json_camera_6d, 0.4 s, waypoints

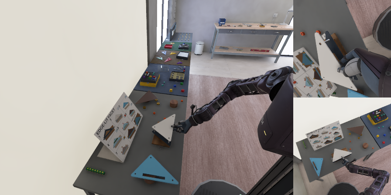R 159 178 887, -99 11 7, 13 76 64, 0, tips 12 35 104, 19 45 105, 5 44 105, -9 36 47, -19 35 43. Base. Camera 1501, -3 -81 -59
{"arm": {"position": [0.159, 0.178, 0.887], "rotation": [-0.015, -0.645, 0.764, 0.129, 0.757, 0.641], "gripper": 0.000, "thumb": [0.012, 0.035, 0.104], "index": [0.019, 0.045, 0.105], "middle": [0.005, 0.044, 0.105], "ring": [-0.009, 0.036, 0.047], "little": [-0.019, 0.035, 0.043]}, "base": [0.000, 0.000, 0.000]}

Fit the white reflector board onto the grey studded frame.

{"arm": {"position": [0.159, 0.181, 0.888], "rotation": [-0.015, -0.640, 0.768, 0.137, 0.760, 0.636], "gripper": 0.000, "thumb": [0.017, 0.072, 0.079], "index": [0.015, 0.026, 0.095], "middle": [0.004, 0.024, 0.092], "ring": [-0.009, 0.036, 0.047], "little": [-0.018, 0.035, 0.043]}, "base": [0.000, 0.000, 0.000]}
